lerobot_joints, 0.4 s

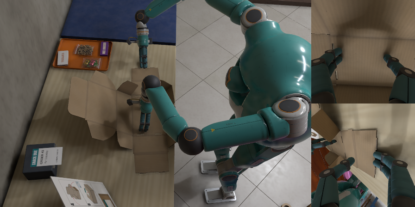R joints 85 76 -98 73 -23 61 -107, 505 -302 38, -2 70 -71, 1 -71 -70, 44, tips 0 -29 146, 12 32 148, -12 32 148. L joints 89 29 -72 82 -111 84 -17, 521 3 20, 14 2 -99, 1 -100 -2, 100, tips 0 58 145, 12 -57 147, -12 -59 147. Torso joints 450. Base. Camera 553 753 1171, -7 -58 -81, -100 6 4
{"right_j1.pos": 84.6, "right_j2.pos": 75.6, "right_j3.pos": -97.7, "right_j4.pos": 73.3, "right_j5.pos": -23.1, "right_j6.pos": 61.1, "right_j7.pos": -107.0, "right_grip.pos": 35, "right_thumb_x.pos": 0.0, "right_thumb_y.pos": -29.1, "right_thumb_z.pos": 145.5, "right_index_x.pos": 11.5, "right_index_y.pos": 32.1, "right_index_z.pos": 148.3, "right_middle_x.pos": -11.5, "right_middle_y.pos": 32.1, "right_middle_z.pos": 148.4, "left_j1.pos": 88.8, "left_j2.pos": 28.6, "left_j3.pos": -72.4, "left_j4.pos": 82.1, "left_j5.pos": -110.9, "left_j6.pos": 84.1, "left_j7.pos": -17.1, "left_grip.pos": 79, "left_thumb_x.pos": 0.0, "left_thumb_y.pos": 58.5, "left_thumb_z.pos": 145.3, "left_index_x.pos": 11.5, "left_index_y.pos": -57.4, "left_index_z.pos": 146.6, "left_middle_x.pos": -11.5, "left_middle_y.pos": -59.3, "left_middle_z.pos": 146.5, "t1.pos": 450.4, "forward.pos": 0.0, "left.pos": 0.0, "turn_left.pos": 0.0}

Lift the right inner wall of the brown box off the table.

{"right_j1.pos": 81.5, "right_j2.pos": 74.6, "right_j3.pos": -94.9, "right_j4.pos": 69.6, "right_j5.pos": -16.6, "right_j6.pos": 66.3, "right_j7.pos": -112.1, "right_grip.pos": 22, "right_thumb_x.pos": 0.0, "right_thumb_y.pos": -29.5, "right_thumb_z.pos": 145.0, "right_index_x.pos": 11.5, "right_index_y.pos": 22.5, "right_index_z.pos": 146.4, "right_middle_x.pos": -11.5, "right_middle_y.pos": 22.3, "right_middle_z.pos": 146.2, "left_j1.pos": 87.9, "left_j2.pos": 28.3, "left_j3.pos": -73.2, "left_j4.pos": 81.6, "left_j5.pos": -111.7, "left_j6.pos": 83.0, "left_j7.pos": -17.4, "left_grip.pos": 67, "left_thumb_x.pos": 0.0, "left_thumb_y.pos": 58.4, "left_thumb_z.pos": 146.3, "left_index_x.pos": 11.5, "left_index_y.pos": -57.7, "left_index_z.pos": 146.6, "left_middle_x.pos": -11.5, "left_middle_y.pos": -48.0, "left_middle_z.pos": 147.5, "t1.pos": 450.2, "forward.pos": 0.0, "left.pos": -0.1, "turn_left.pos": 0.0}
